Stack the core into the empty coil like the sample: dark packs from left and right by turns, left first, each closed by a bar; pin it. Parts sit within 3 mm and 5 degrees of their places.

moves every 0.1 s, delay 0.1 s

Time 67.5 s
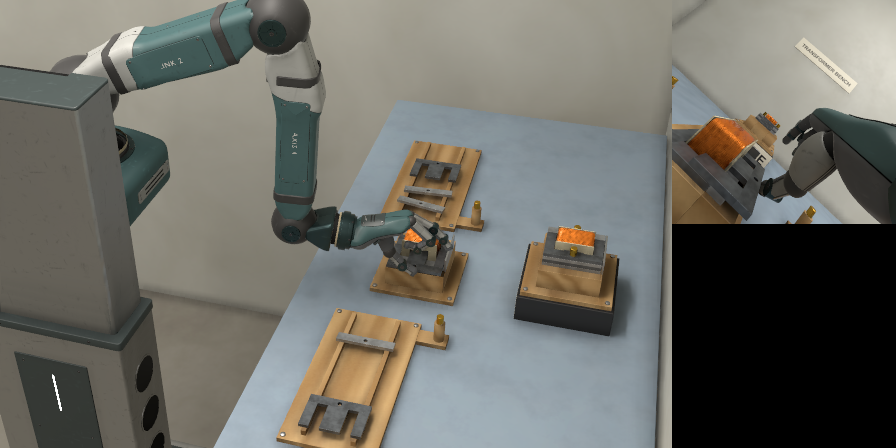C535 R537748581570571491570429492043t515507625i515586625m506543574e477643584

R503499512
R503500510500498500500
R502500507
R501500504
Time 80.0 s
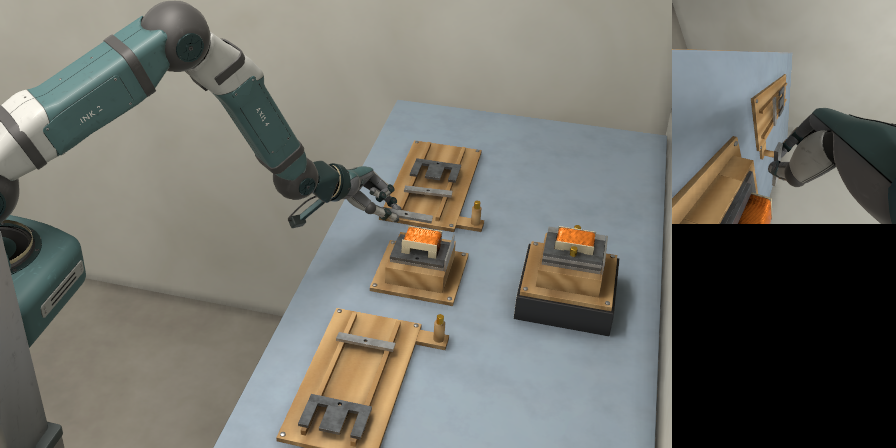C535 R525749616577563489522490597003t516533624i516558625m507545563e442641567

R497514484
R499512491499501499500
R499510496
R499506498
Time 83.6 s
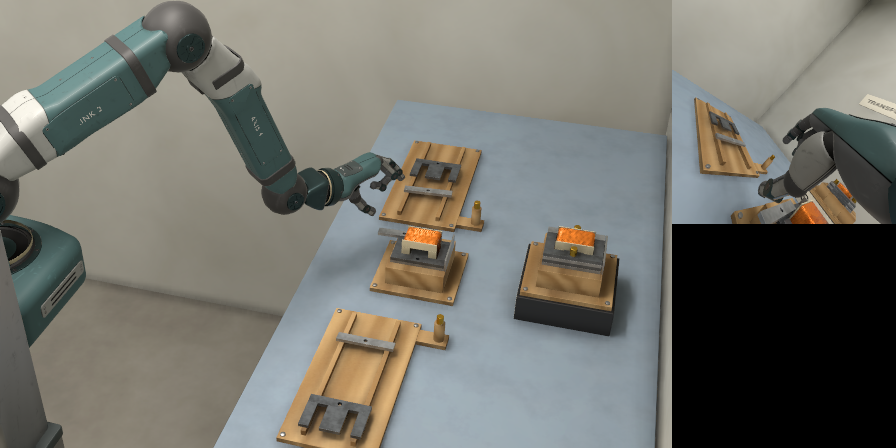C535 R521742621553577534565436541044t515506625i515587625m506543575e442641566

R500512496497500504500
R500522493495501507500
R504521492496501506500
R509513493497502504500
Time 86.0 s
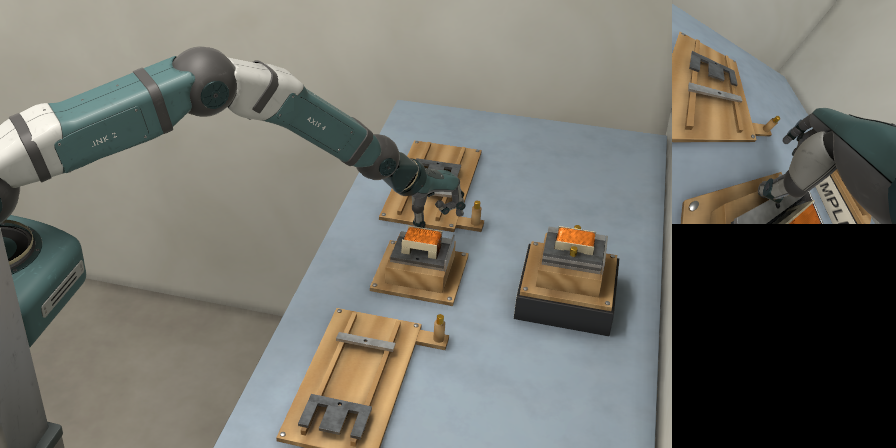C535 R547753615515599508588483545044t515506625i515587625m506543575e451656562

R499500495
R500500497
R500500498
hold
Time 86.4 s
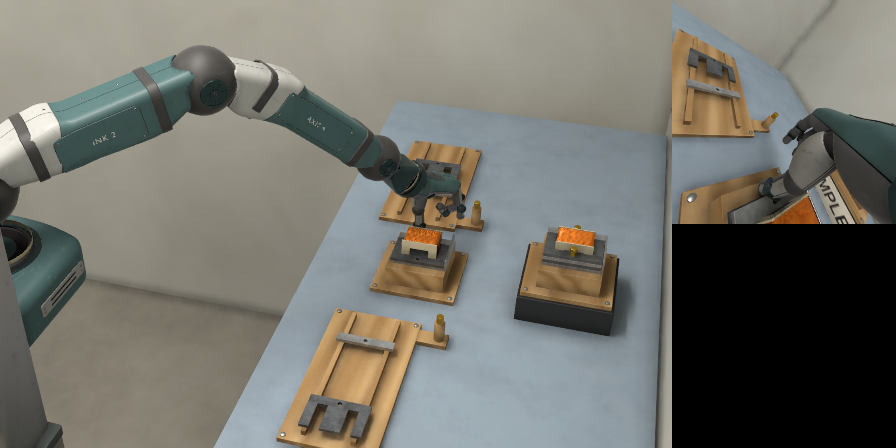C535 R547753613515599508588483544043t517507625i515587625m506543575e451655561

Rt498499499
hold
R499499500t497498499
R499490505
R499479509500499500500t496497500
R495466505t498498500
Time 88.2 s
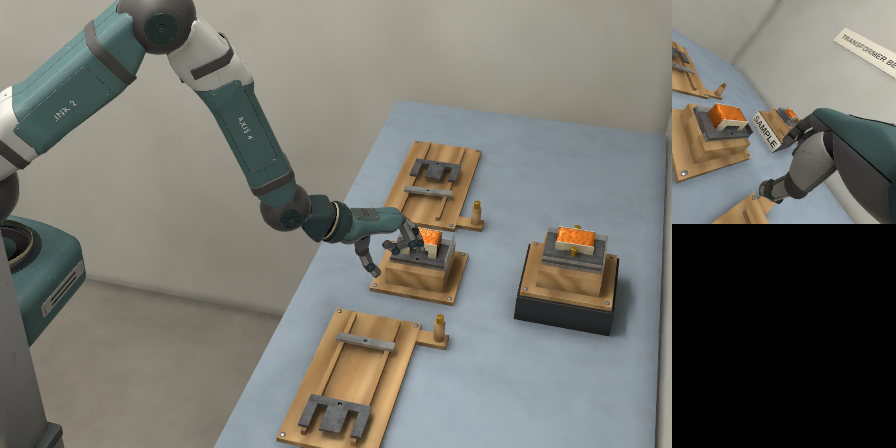C535 R522738563539591510589459521043t515507624i515587625m506543575e441622540

R477503440501511493500
R476503440501512493500
R476503440500512493500
R476502440500513493500
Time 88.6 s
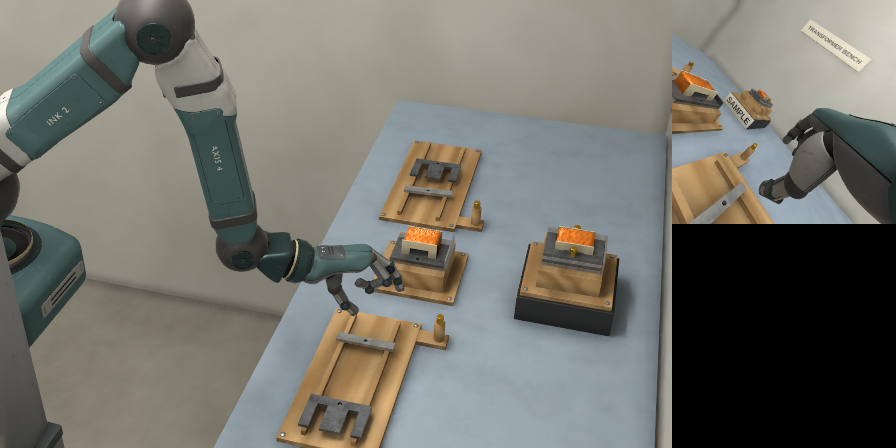C535 R511739539549587504587451507043t515507624i515587625m506543575e442621529

R476502440500513492500
R476502440499514492500
R476503440499514493500
R477503440498515493500
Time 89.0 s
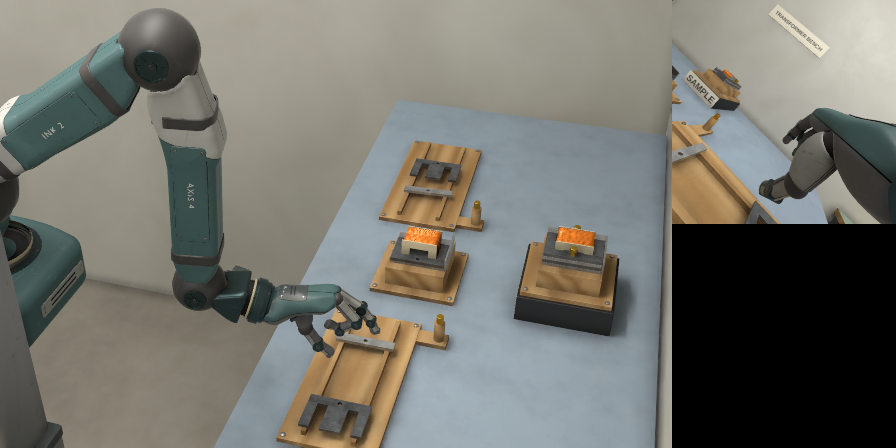C535 R501739515558581494581441491043t515507624i515587625m506543575e445625517

R477503441498515493500
R477503443498515493500
R478502447498514494500
R483502457498511495500
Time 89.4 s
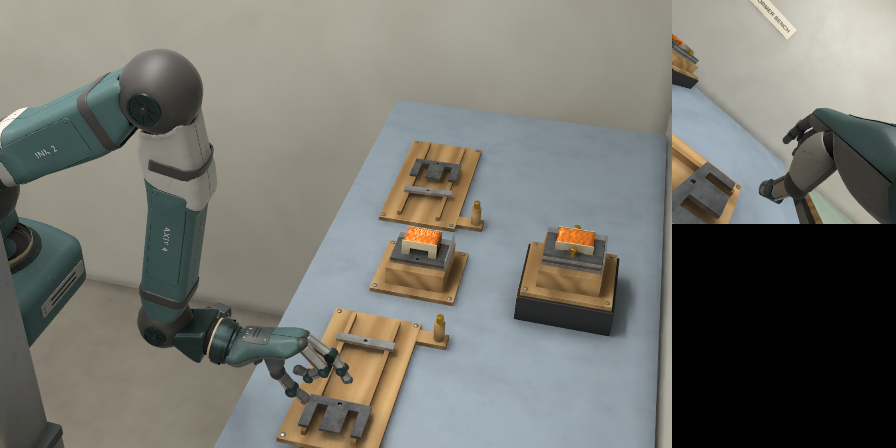C535 R491740491563575480571434477043t515507624i515587625m506543575e446631502

R488501469498508496500
R494501483
R497500493499502500500
R499500498
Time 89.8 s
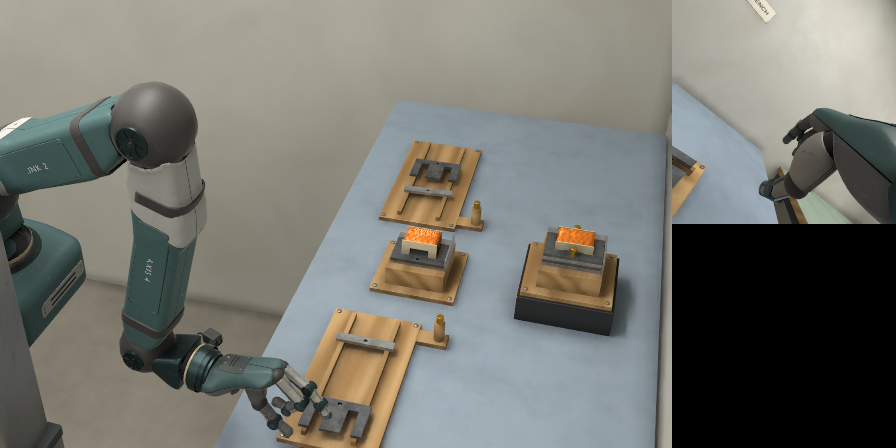C535 R486740478564571471564429470043t515507624i515587625m506543575e445636492

R500500500500500500500
hold
B503500500
B508500500
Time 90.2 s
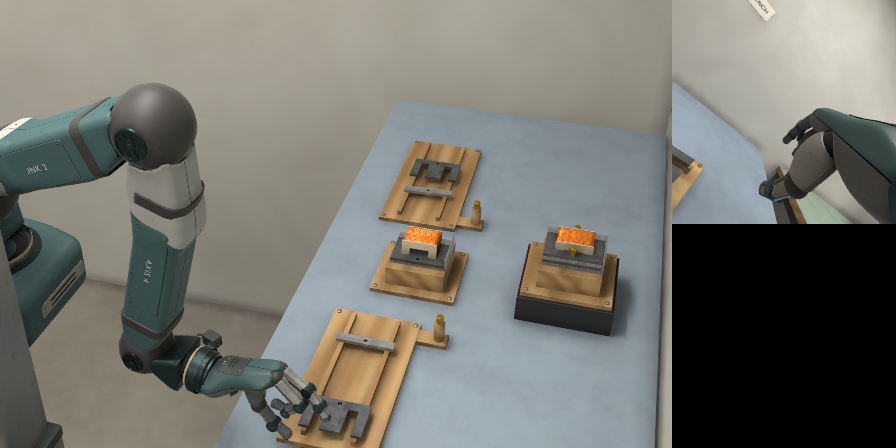C535 R486740478564571470564429470043t515507624i515587625m506543575e445636493

B514500500
R500500501 B520500500
B527500500
B532500500
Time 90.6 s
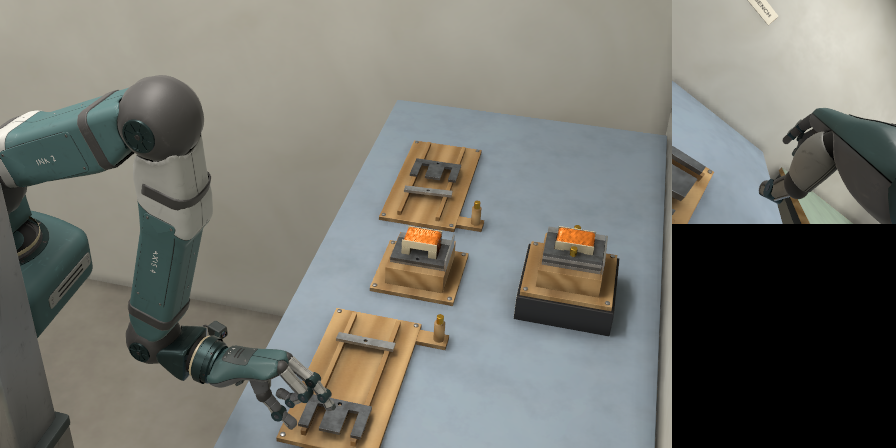C535 R487740484564571470564429470043t515507624i515587625m506543575e447636497

B538500500
B543500500
B548500500
B552500500
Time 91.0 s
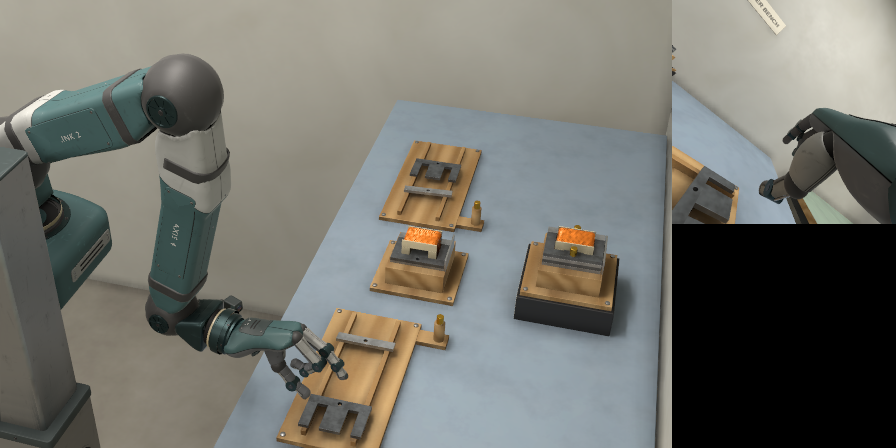C535 R492740500564571470564429470043t515507624i515587625m506543575e451636512

B556500500
B560500500
B564500500
B568500500
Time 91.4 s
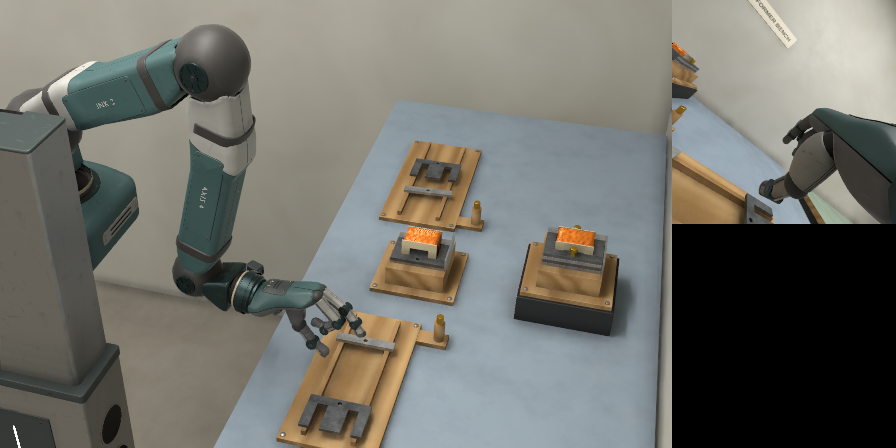C535 R500740522564571470564429470043t515507624i515587625m506543575e458636534

B571500500
B573500500
B574500500
B576500500
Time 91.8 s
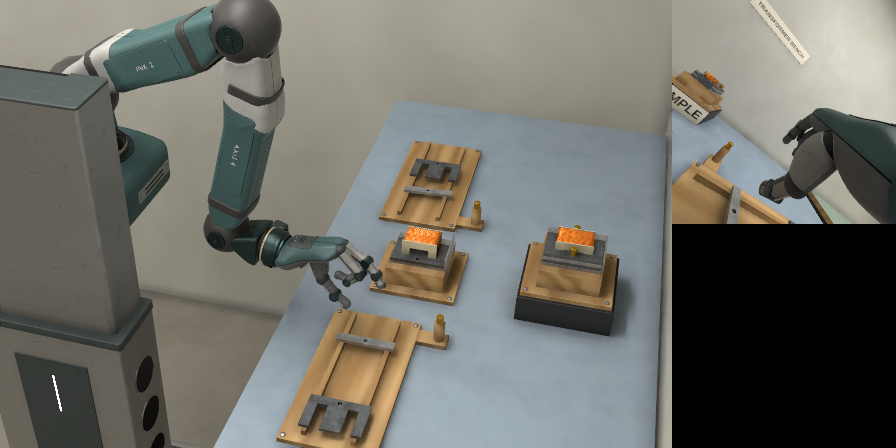C535 R509740551564571470564429470043t515507624i515587625m506543575e467636561

B576500500
B578500500
B577500500
B577500500
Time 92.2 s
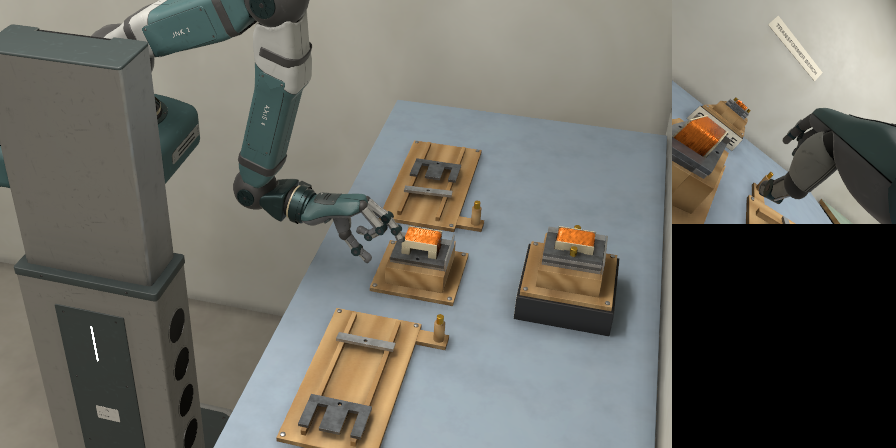C535 R518740581564571470564429470043t515507624i515587625m506543575e477636592

B576500499
B574500499
B572500500
B570500500
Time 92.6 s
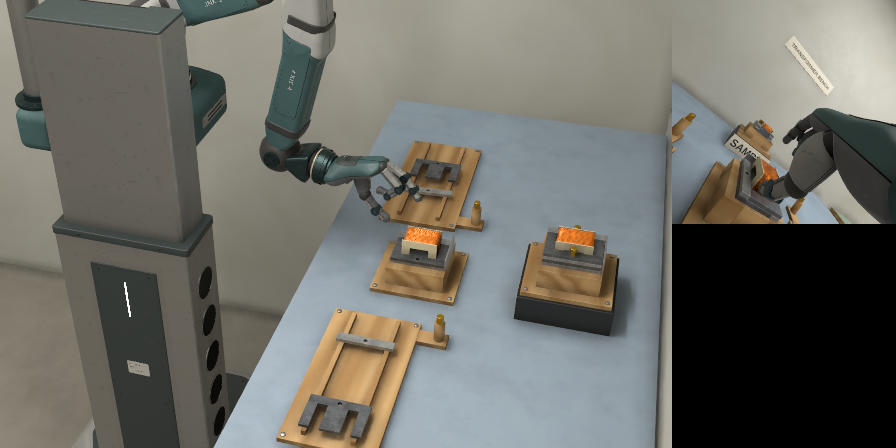C535 R528740611564571470564429470043t515507624i515587625m506543575e486636622

B568500500
B563500500
B560500500
B556500500
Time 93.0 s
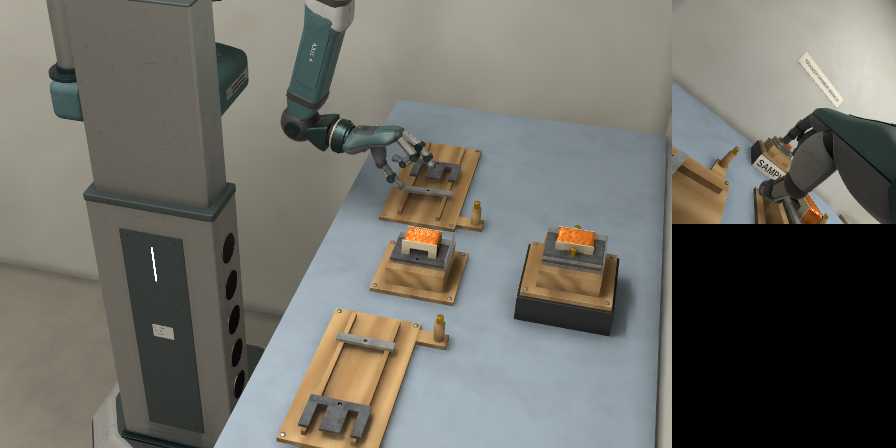C535 R536740637564571470564429470043t515507624i515587625m506543575e495636649

B552500500
B547500500
B542500500
B536500500
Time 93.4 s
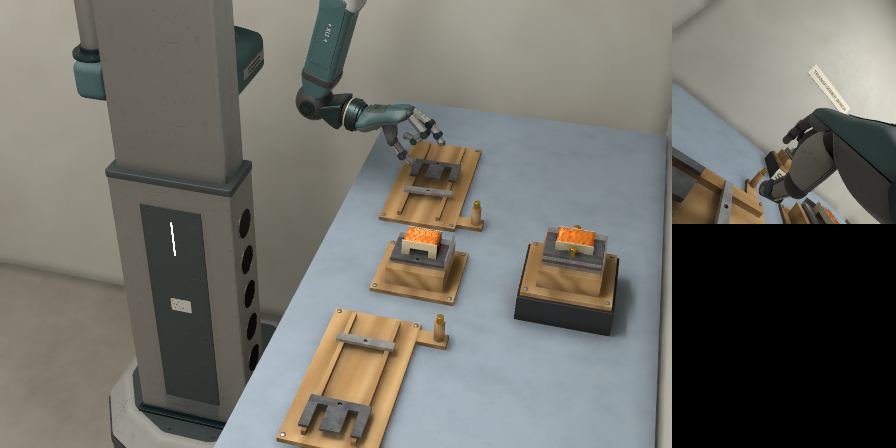C535 R543740658564571470564429470043t515507624i515587625m506543575e502636670

B531500500
B526500500
B520500500
B514500500
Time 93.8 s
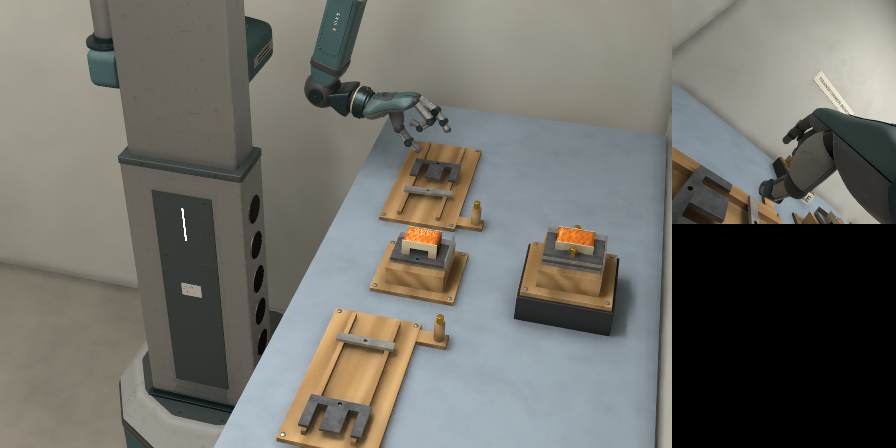C535 R547740670564571470564429470043t515507624i515587625m506543575e506636685

B507500500
hold
hold
R501507502503499509500
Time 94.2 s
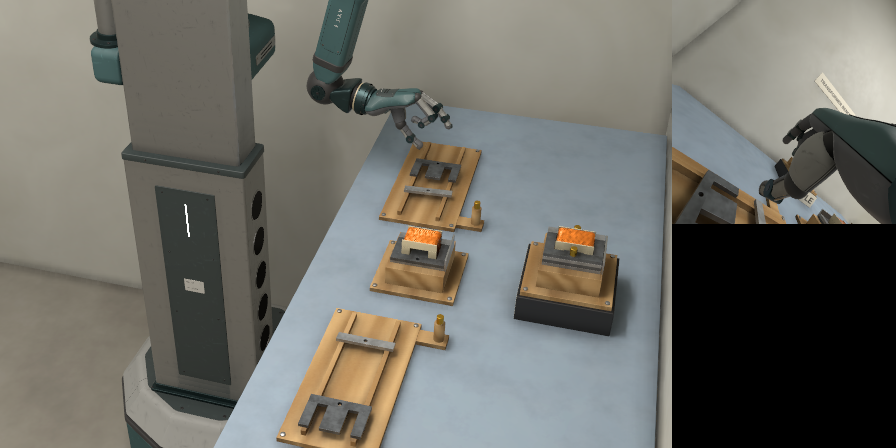C535 R547740672564571470564429470043t515507624i515587625m506543575e507636686

R502514506506498518500
R501517508507497524500
R501518508507497525500
R502518508507496526500
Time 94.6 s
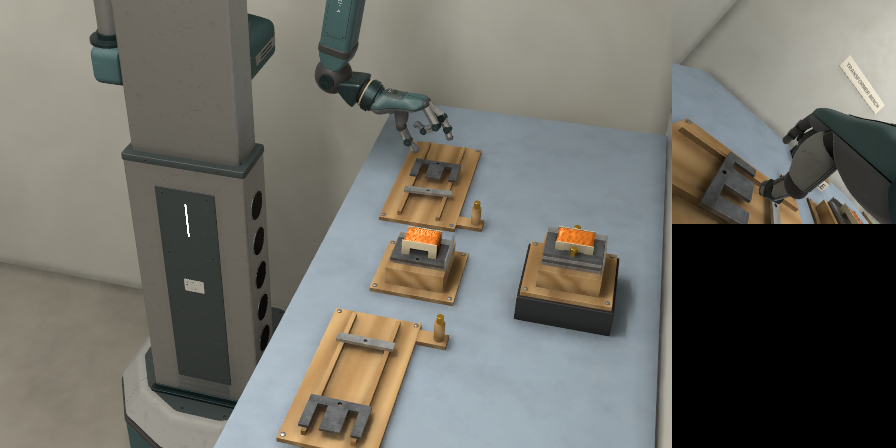C535 R547747674545587478580450467043t515507624i515587625m506543575e504628689

R502518508508496526500
R501517507507497524500
R501515506506497521500
R501512505505497516500
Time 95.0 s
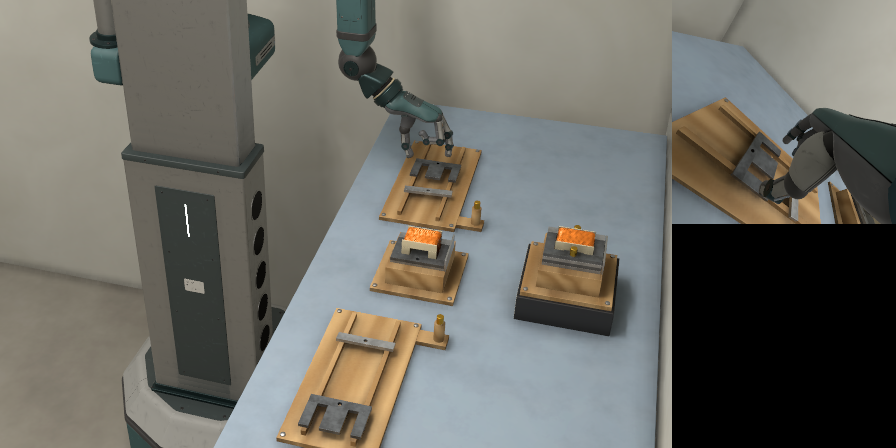C535 R547755678514599490593484468043t515507624i515587625m506543575e499620693

R501507504503498510500
R500504502502499505500
R500502501501500503500
hold
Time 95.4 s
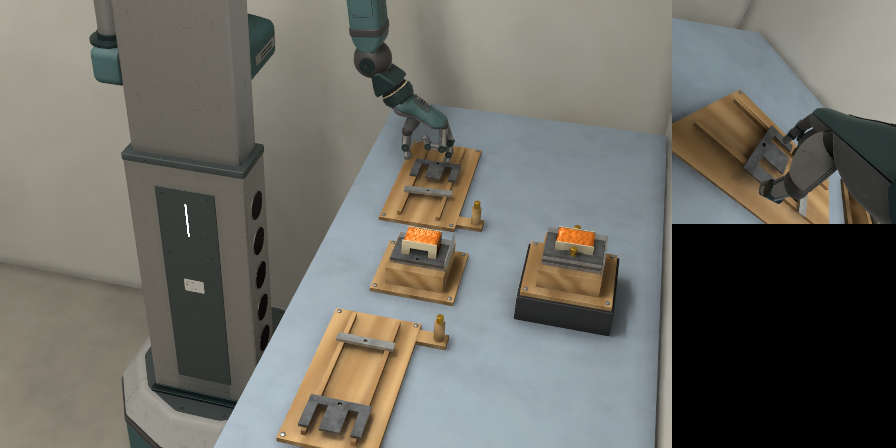C535 R547757679501600494595498470043t515507624i515587625m506543575e499620695

hold
hold
R500507501
R501514502
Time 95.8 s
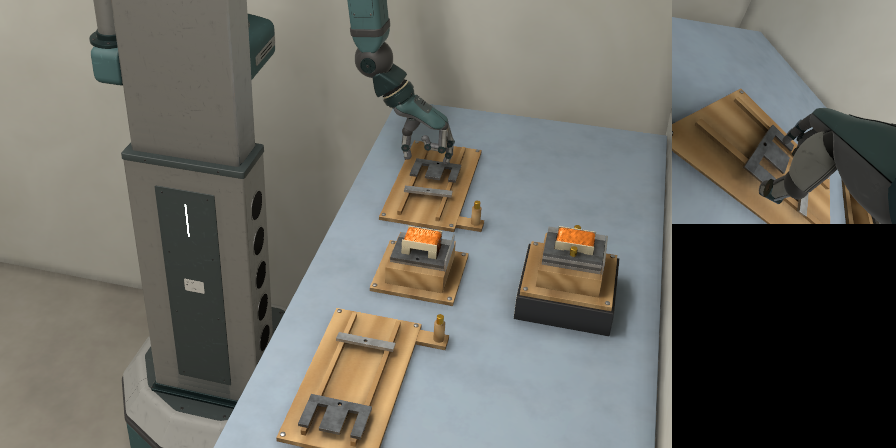C535 R547759679500600494595498470043t515507624i515587625m506543575e499621694

R501516501
R500512501
R499507500
hold
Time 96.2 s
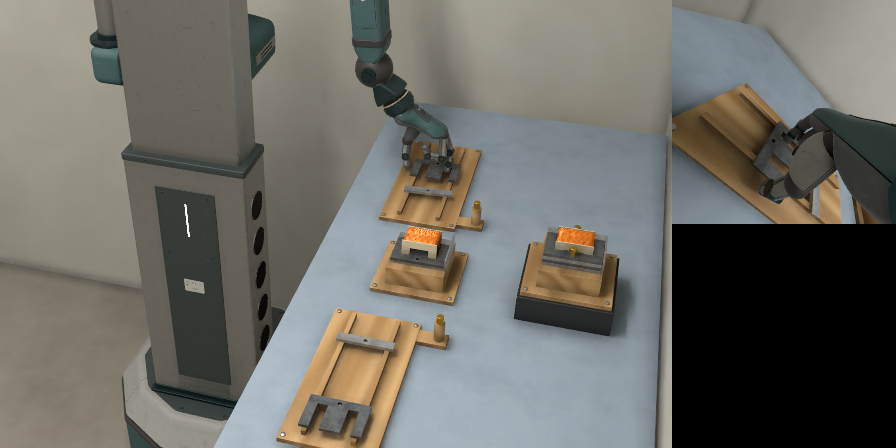C535 R547764680500600495595498470044t515507624i515588625m506543575e502624693

hold
R500500500500500500500t500506500i500494500
hold
Ri500499500
Rt501504500i501496500m500500499
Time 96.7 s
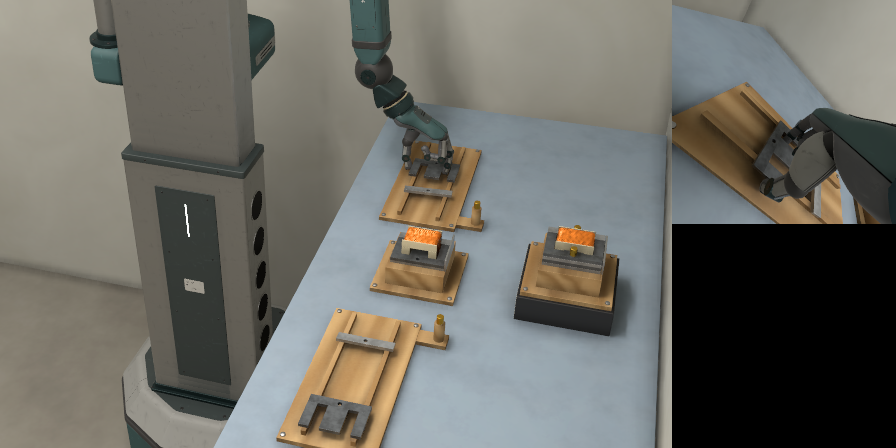C535 R547764679500600495595498470040t515510624i515586625m506543574e503625693

Rt501511500i501489500m501500497
Rt502517499i502481499
Rt501519498i501480498m500500497
Rt501519498i501480498m500500497
Rm500500497
Rm500500497
Rm500500497
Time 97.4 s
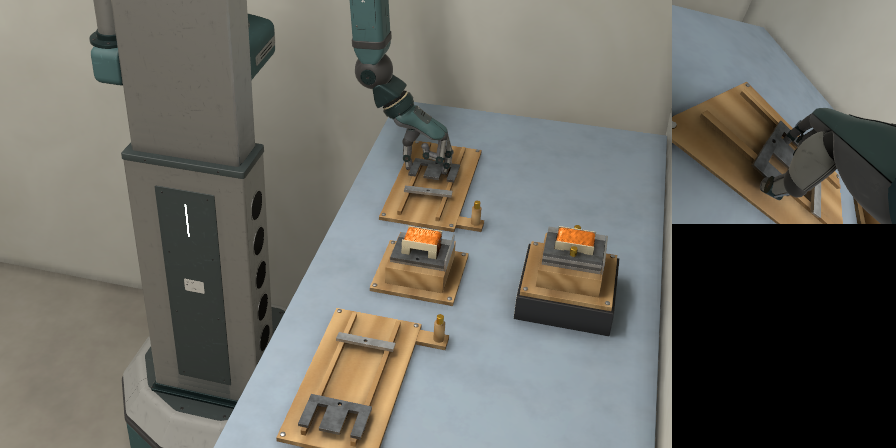C535 R547764679500600495595498470038t515510624i515584625m506543569e503625693

R500498501
R501492501m500500497
R504484503500500499500
R510479509502500499500t501520498i502481498m500500497
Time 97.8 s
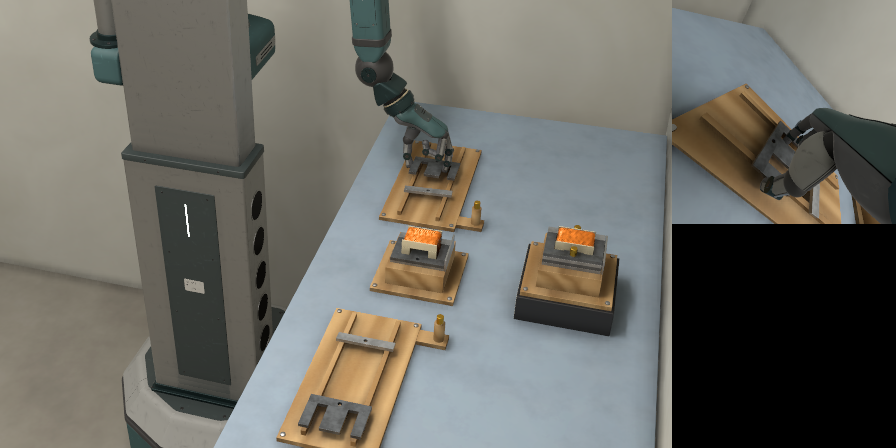C535 R548761680500600495595498470038t515510624i515584625m506543565e501623694

R517477516503499499500
R523477521504499499500
R525477523504499499500m500501499
R521481519503499499500
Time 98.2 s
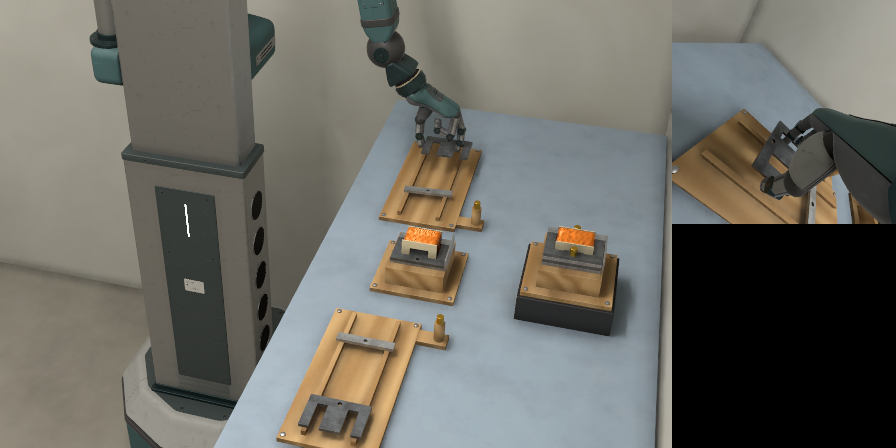C535 R555753686501600499596498471038t515510624i515584625m506543564e499618699

R514486514503500499500
R508492508
hold
hold
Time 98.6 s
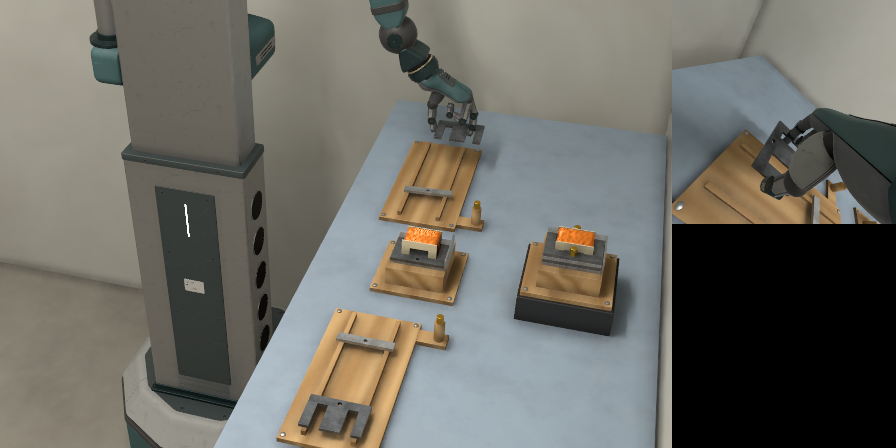C535 R560748691502600502596498471038t515510624i515584625m506544563e497615703

hold
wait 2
B494500500
B483500500
B470500500
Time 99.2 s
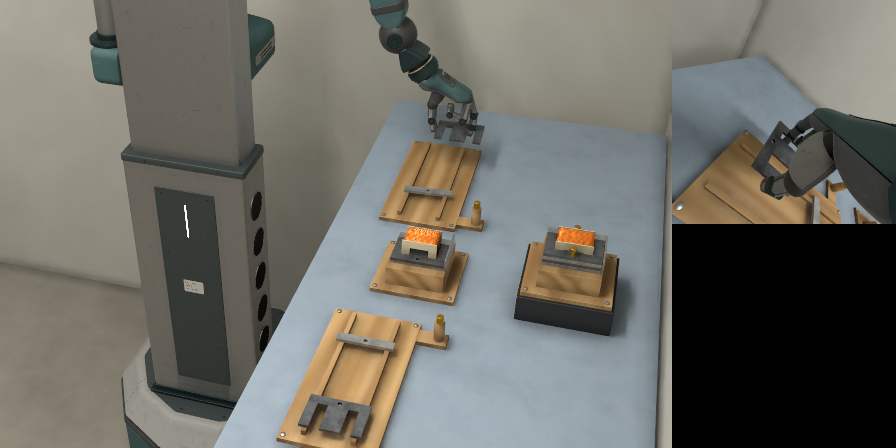C535 R560748690502600502596498471038t515510624i515584625m506544563e497615703

B458500500
B449500500
B441500500
B436500500
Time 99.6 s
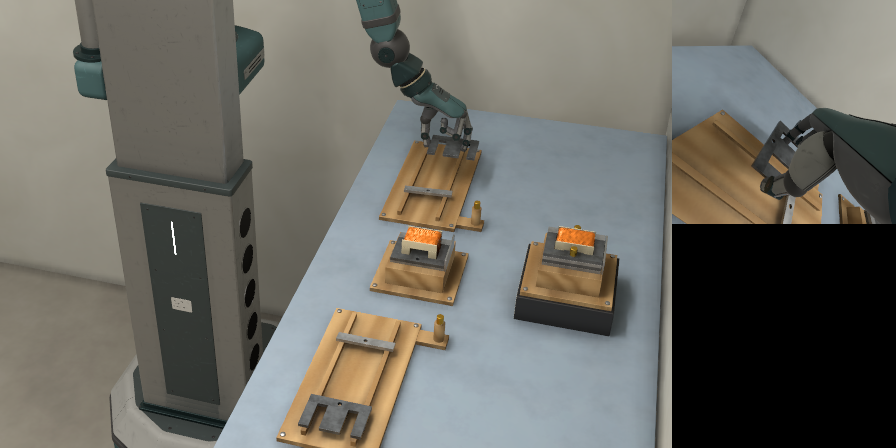C535 R554748673502600502596498471038t515510624i515584625m506544563e492615687

B433500501
B433500501
B436500500
B441500500
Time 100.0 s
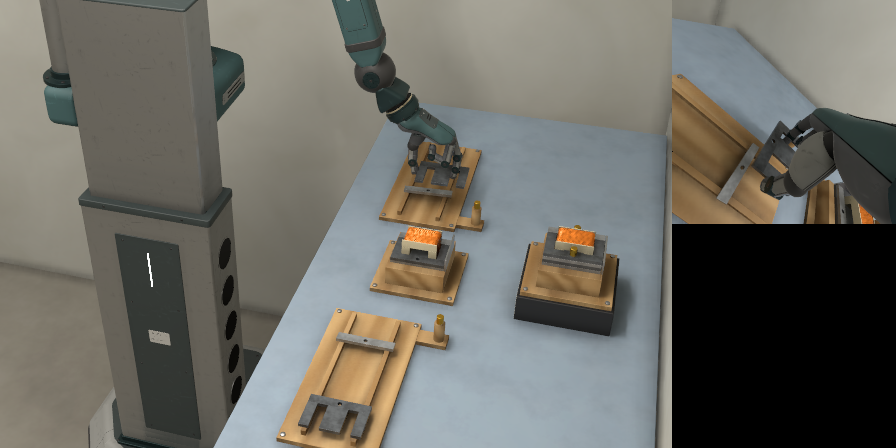C535 R546748646502600503596498471038t515510624i515584625m506544563e483615662

B448500500
B457500500
B468500500
B481500500
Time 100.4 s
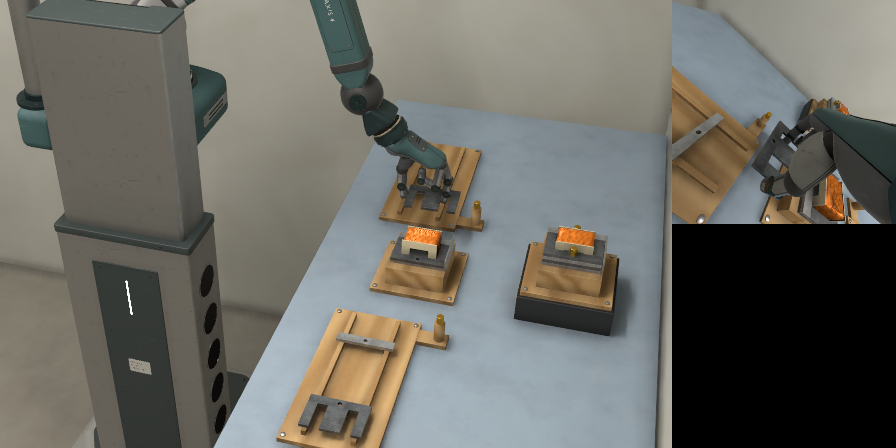C535 R539748625503600503596498471038t515510624i515584625m506544563e476615637

hold
hold
hold
hold
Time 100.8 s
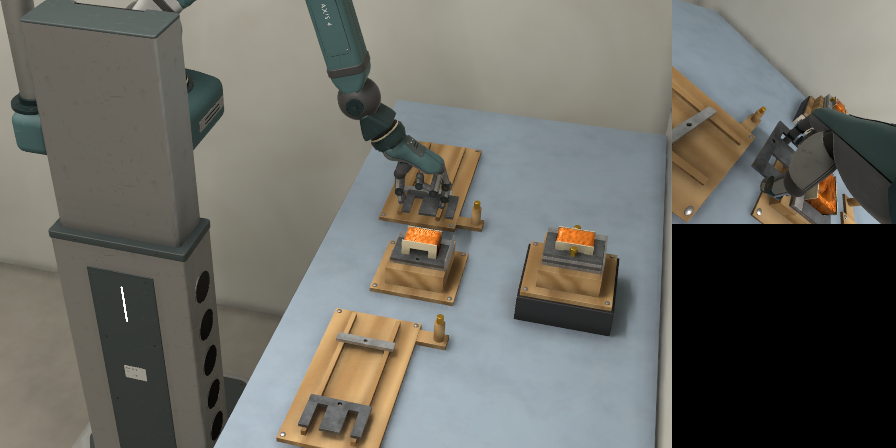C535 R539748624502600502596498471038t515510624i515584625m506544563e475615636

hold
hold
hold
R499505491499501500500
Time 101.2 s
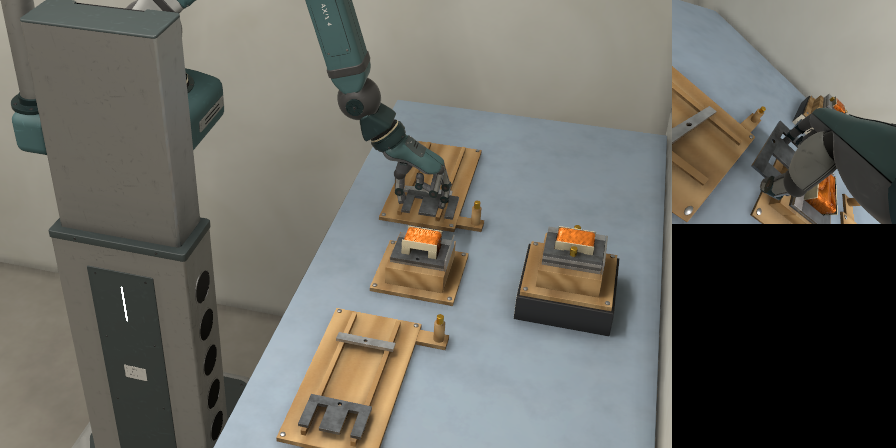C535 R539748624502600502596498471038t515510624i515584625m506544563e475615636

R499510484499502500500
R499510484499502500500
R500506489499501500500
R499503494
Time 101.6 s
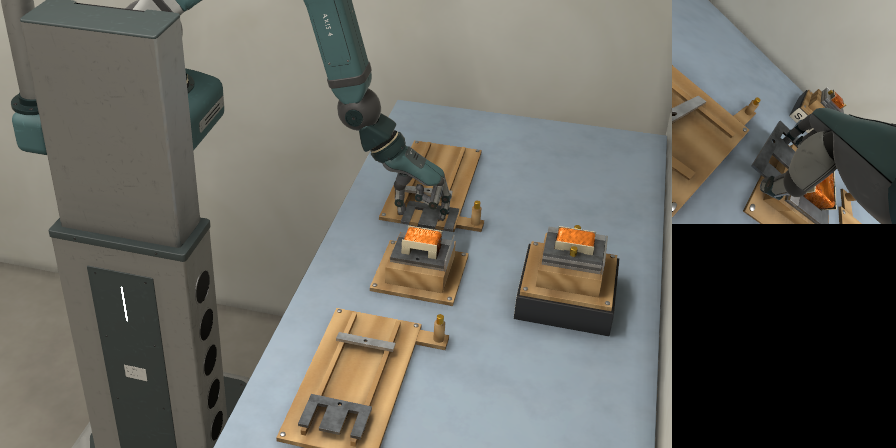C535 R538752618502600501595498469038t515510624i515584625m506544563e477618633

R499501496
hold
R500500499500500500500
hold
R500499500
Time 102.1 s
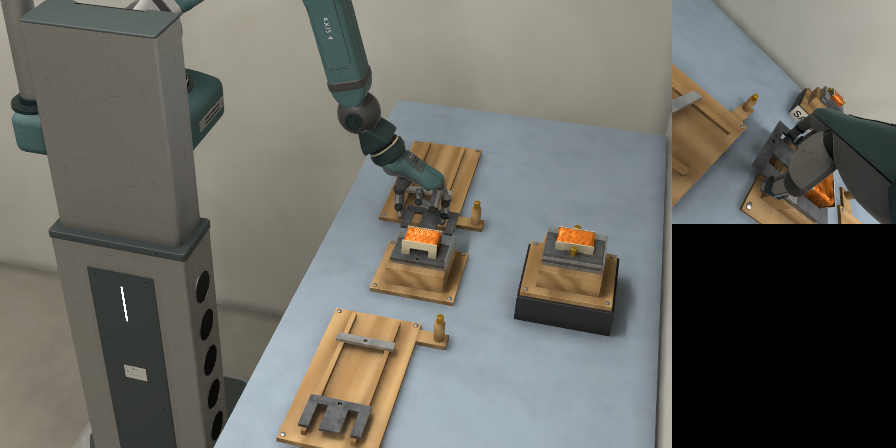C535 R538753617502600501595498469038t515510624i515584625m506544563e478618632

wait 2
R499499496499500500500
R498499492
R498499490498500501500
R497499490
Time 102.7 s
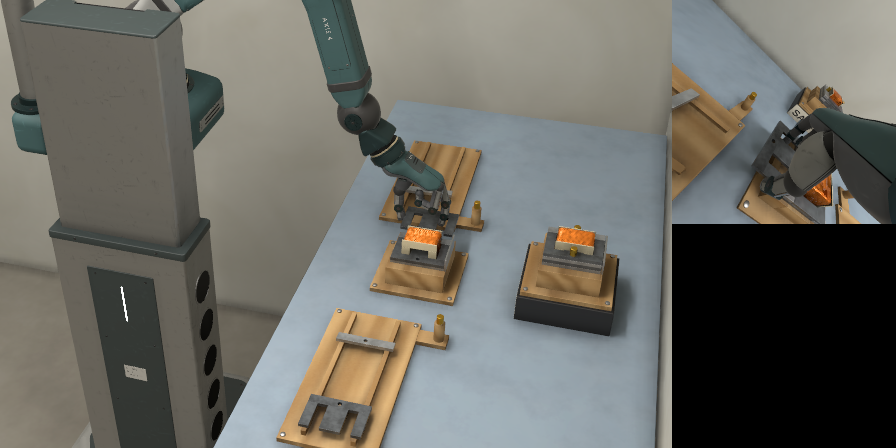C535 R538752616502600500595498469038t515510624i515584625m506544563e477618631

R497499490498500500500
R496500489498500500500
R497500489498500501500
R497500490
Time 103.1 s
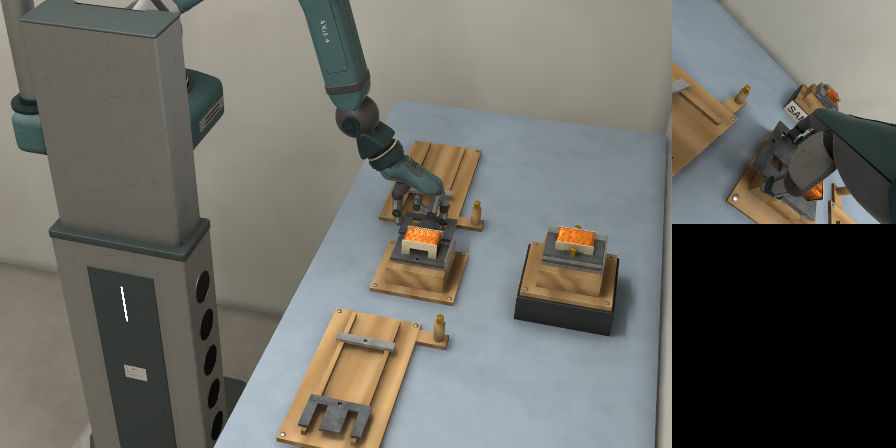C535 R536753611501600497595498469038t515511625i515584625m506544563e477619629

R497500491498500500500
R497500493
R498500495499500500500
R499500497
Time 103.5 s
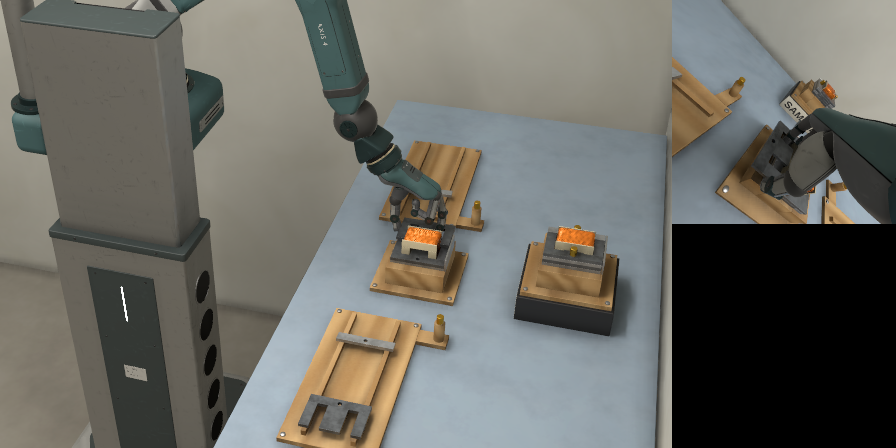C535 R535753608500600495595498469038t515511625i515584625m506544563e476619628

hold
hold
hold
R499500500t501510499i500490499
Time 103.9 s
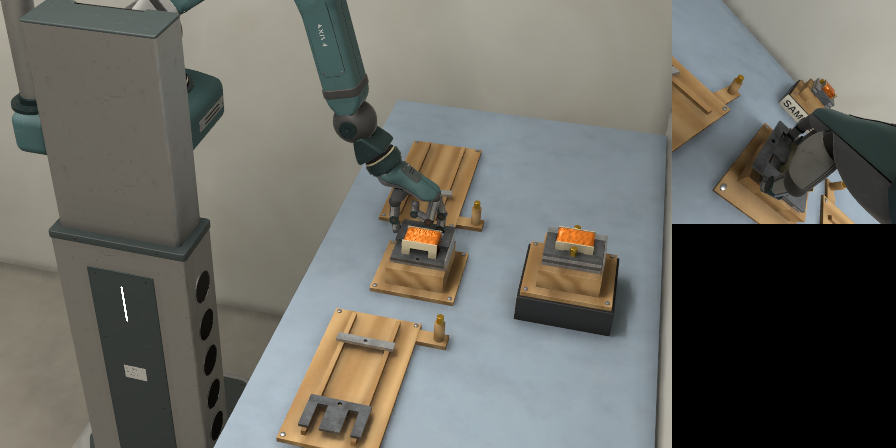C535 R535753607500600495595498469038t515511625i515584625m506544563e476619627

Rt500501500i500500501
Rt500498500i500502500
R499499500t500497500i500503500
R500492501500500499500
R502485503499499497500i500501500
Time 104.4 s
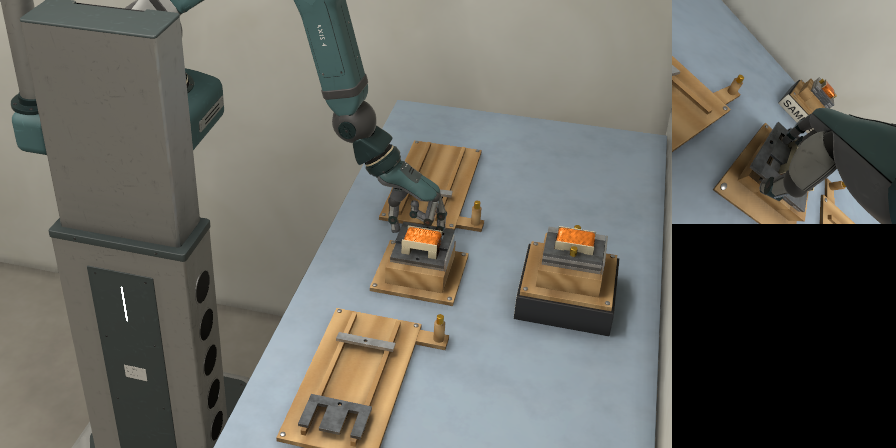C535 R535753607500600495595498469042t515509624i515586626m506544563e476619627

R507484509496499487500t500499500m500499504
R512488513494499476500m500499507
R514491516493499470500m500498507
R515492516493498468500m500500506
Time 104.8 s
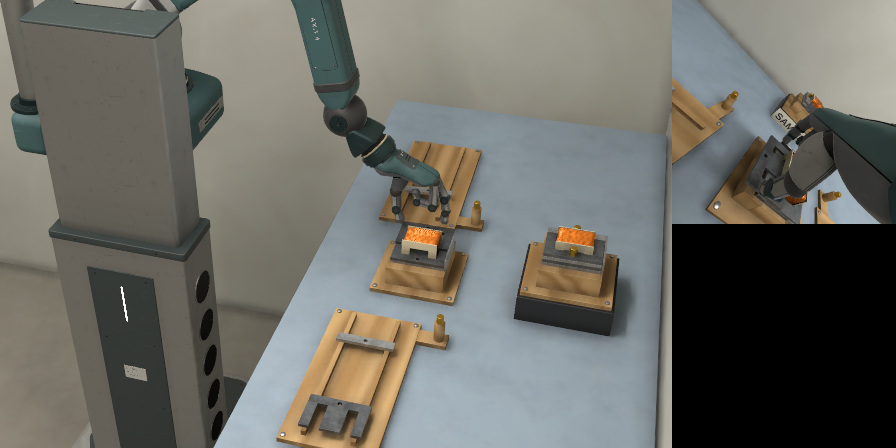C535 R538747610518598490594480471043t515507624i515588626m506543566e476617629

R515497514494498468500m500501505
R514502510494498469500
R510507502495500477500
R505509494497501486500m500500501
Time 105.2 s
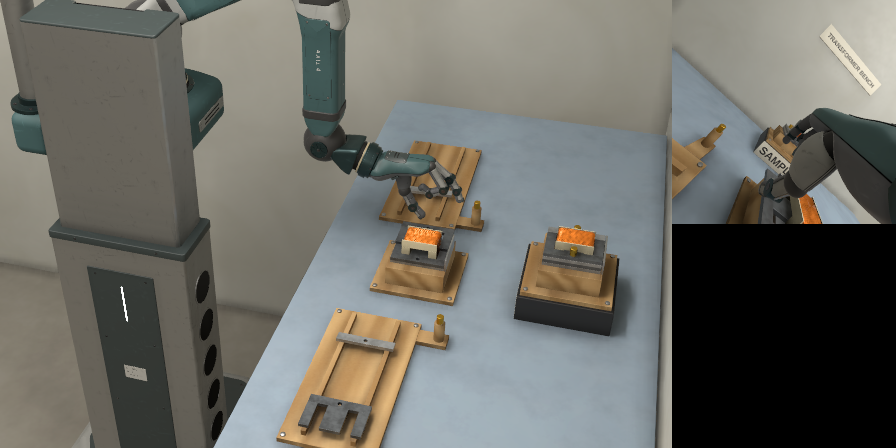C535 R546744615558580482576439477044t515507624i515588626m506544573e487632629

R500507489499502493500
R497503488500503497500
R497501488500503499500
R497500488500503500500t500499500
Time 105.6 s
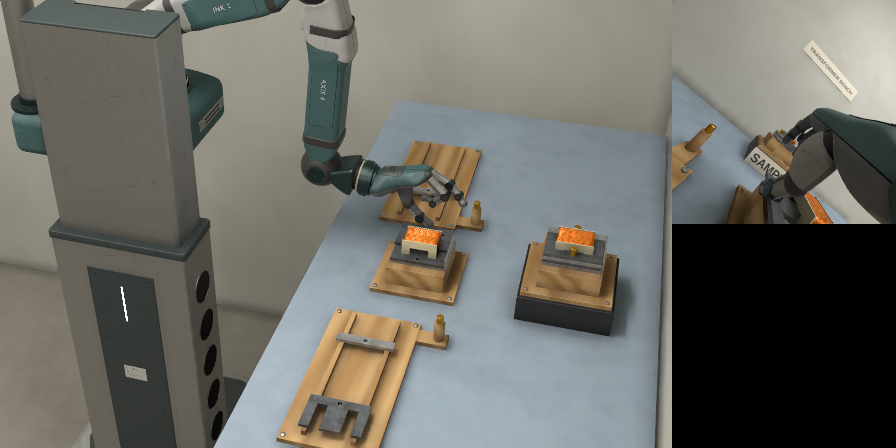C535 R547747611567571478567429477043t515507624i515588626m506544574e491641626

R497500489
R497500490500502500500
R497500493
R498500496499501500500
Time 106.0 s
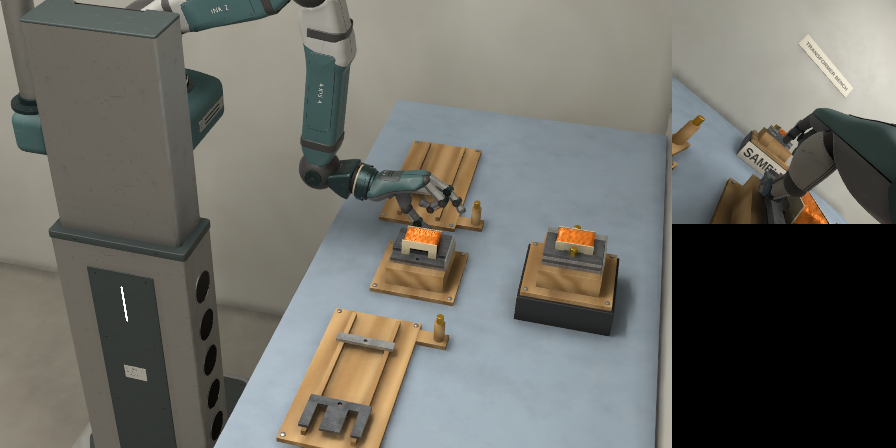C535 R546747607566571476566429475044t516507625i515588626m506544574e490641623

R499500498
hold
hold
Rt497500499
R500498501
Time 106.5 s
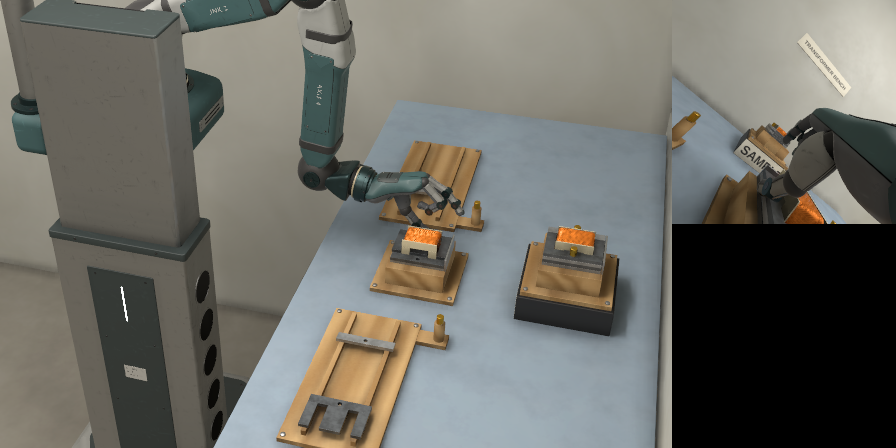C535 R545747605566571475566429475044t517507625i515588626m506544574e490641623

R500489505500499500500
R499478511500498500500t496499500
R497467519498496502500t498500500
R496462528495493504500t501507501i500495500
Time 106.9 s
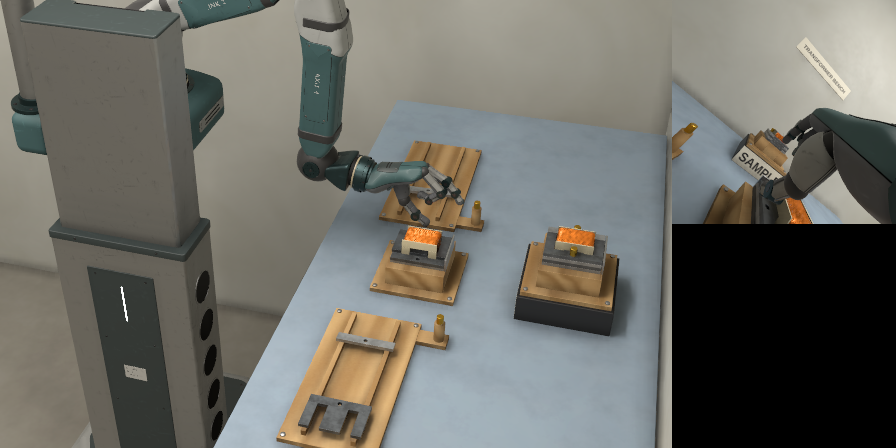C535 R545739609566571476567430477044t513506624i515588626m506544574e487633626

R500475544490488507500t501513501i500489500
R504493558485483509500i500489500
R507504567482480510500t501510500i500488500
R508506568482479510500t501508500
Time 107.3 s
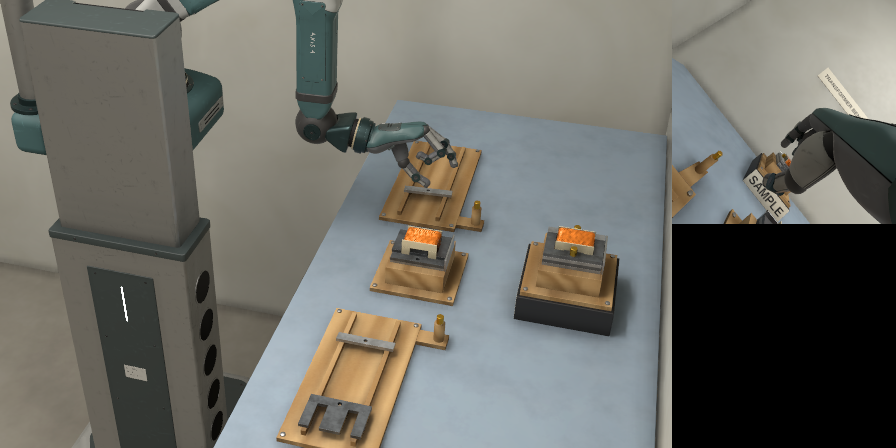C535 R545733627563574476576435501028t514517625i515577626m506544574e483624636

R506506568482479509500t500507500i500494500
R506505569481478507500t500503500i500495500
R506506570481478506500t500501499
R507507571481477505500t501507498i501491498m500500499
